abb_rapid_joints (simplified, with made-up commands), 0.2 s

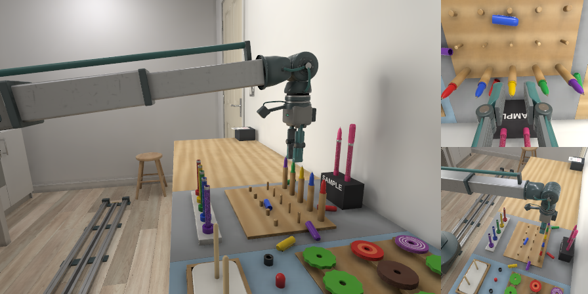R joints -1 97 245 249 0 -97 0, 997 14 967, 0 0 -100, -2 100 0, 24. Torso joints 596. Base. Camera 701 -599 1141, 15 96 -22, 99 -15 -2
MoveAbsJ [-0.8,96.5,245.3,249.0,0.1,-96.8,-0.4], v10, fine, tool0;
g_MoveTo 23.6;
Set_torso [596.2];
Set_base [0.0,0.0,0.0];

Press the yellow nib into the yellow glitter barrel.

MoveAbsJ [-0.6,96.1,255.1,258.8,0.0,-96.1,-0.6], v200, fine, tool0;
